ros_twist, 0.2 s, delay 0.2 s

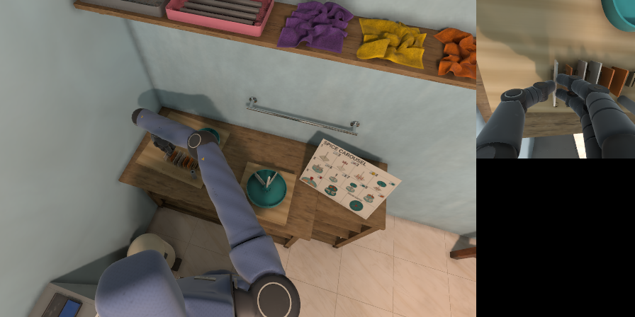R 908 193 78, -2 -5 -100, -50 -86 5, 0, tips 0 -11 176, 15 10 177, -15 10 178. Base. Camera 108 -148 1371, 48 -5 -88, -11 -99 0

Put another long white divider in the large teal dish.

twist: {linear: {x: -0.077, y: -0.130, z: 0.114}, angular: {x: -0.17, y: 0.16, z: -0.92}}
gripper: {position: 0.000}
thumb: {thumb_x: 0.000, thumb_y: 0.000, thumb_z: 0.000}
index: {index_x: 0.000, index_y: 0.000, index_z: 0.000}
middle: {middle_x: 0.000, middle_y: 0.000, middle_z: 0.000}
cmd_vel: {linear: {x: 0.000, y: 0.000}, angular: {z: 0.00}}
